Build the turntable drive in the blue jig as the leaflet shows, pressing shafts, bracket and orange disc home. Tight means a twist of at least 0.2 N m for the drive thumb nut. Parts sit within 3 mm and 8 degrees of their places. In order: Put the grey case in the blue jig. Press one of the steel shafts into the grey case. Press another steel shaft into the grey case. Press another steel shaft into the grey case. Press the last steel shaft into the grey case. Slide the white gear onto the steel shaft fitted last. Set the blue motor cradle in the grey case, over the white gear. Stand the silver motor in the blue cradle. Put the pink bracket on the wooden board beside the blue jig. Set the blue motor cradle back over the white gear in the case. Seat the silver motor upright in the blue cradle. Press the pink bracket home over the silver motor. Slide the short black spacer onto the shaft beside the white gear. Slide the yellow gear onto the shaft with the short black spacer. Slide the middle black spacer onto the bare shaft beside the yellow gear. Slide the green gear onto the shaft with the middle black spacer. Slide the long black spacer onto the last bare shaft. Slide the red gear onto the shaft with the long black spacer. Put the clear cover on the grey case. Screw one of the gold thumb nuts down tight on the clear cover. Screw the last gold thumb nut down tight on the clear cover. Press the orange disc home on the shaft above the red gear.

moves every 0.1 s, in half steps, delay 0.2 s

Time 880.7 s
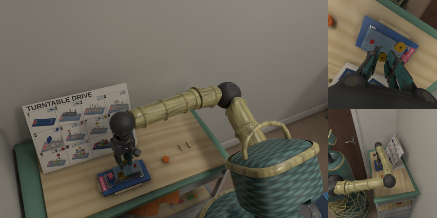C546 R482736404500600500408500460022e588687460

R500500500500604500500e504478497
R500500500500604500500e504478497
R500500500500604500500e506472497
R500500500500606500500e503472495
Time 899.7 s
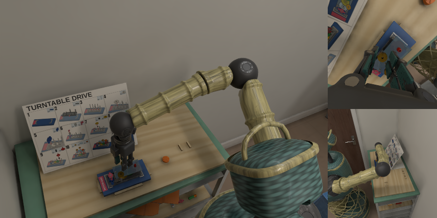C546 R482736404500600500571500430031e590650449

R500500500500402500500e500544521
R500500500500392500500e500546521
R501500498500390500500e500544518
R501500498500392500500e499540515
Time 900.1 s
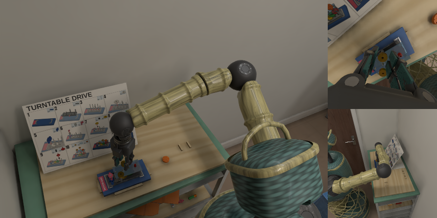C546 R482736405500600500597500475031e590658453

R500502500500396500500e498538512
R500500500500396500500e498538512
R500500500500396500500e499534511
R498498499500396500500e497532510
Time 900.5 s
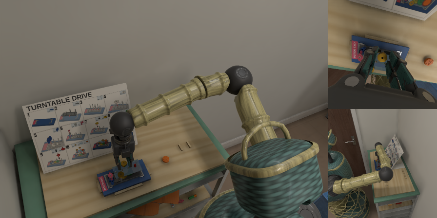C546 R482736404500600500586500551031e590666456

R500500500500394500500e498530508
R500500500500394500500e498530508
R500500500502396501500e498532508
R499500497500396500500e498532508
